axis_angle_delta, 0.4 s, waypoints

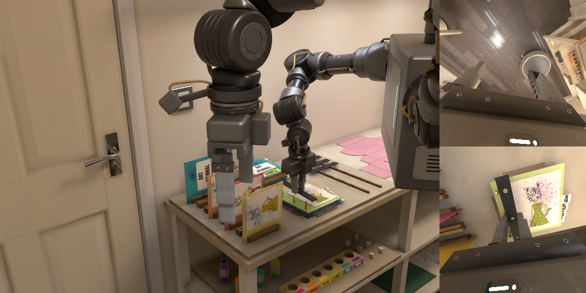R 364 -294 868, 1 -11 -99, -64 -76 8, 21. L 384 501 1247, 0 0 -100, 0 -100 0, 110. Base. Camera 258 1029 1521, 25 -90 -35, -97 -25 -4

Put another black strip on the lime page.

right position: 0.8 1.0 0.0; rotation: 0.33 -0.01 -0.94 0.4; gripper: 0.0
left position: 0.1 0.1 -0.1
base: -0.1 0.0 0.0
